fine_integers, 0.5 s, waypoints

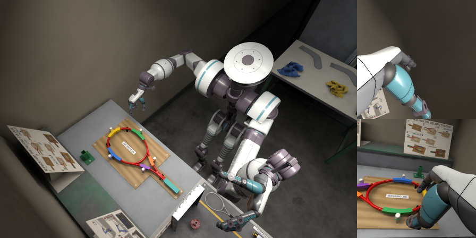R 398 -523 215, 23 34 -91, 95 -28 14, 49, tips 21 10 153, 21 106 155, 9 54 93. L 714 324 905, 69 -71 16, -71 -63 31, 119, tips 21 14 152, 30 -130 154, 6 -130 154. Base. Camera 961 322 1596, -44 -35 -83, -68 73 5
39763,-52272,21497,-23446,-17949,-5978,4893,2122,1047,15331,2139,10556,15507,853,5405,9259,71383,32373,90511,15929,-3894,16341,11900,2146,1359,15192,2991,-12961,15359,581,-13012,15448,0,0,0

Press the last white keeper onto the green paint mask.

done
